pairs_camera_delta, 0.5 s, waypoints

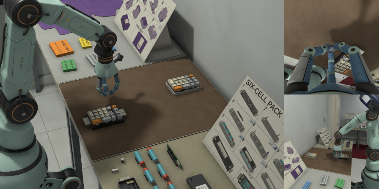R -141 -13 1910, 0 80 60, 40 55 -73, 12, tips 0 -12 146, 13 6 146, -14 7 146. Base. Camera 1199, 1 -80 -61

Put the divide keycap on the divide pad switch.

position x=+4 y=+2 z=-23 rotation rx=+0.1 ry=-28.1 rz=-20.7 grip=-12 thumb thumb_x=+0 thumb_y=+2 thumb_z=-1 index index_x=-6 index_y=-2 index_z=-2 middle middle_x=+6 middle_y=-3 middle_z=-3 | base forward=+0 left=+0 turn_left=+0.0
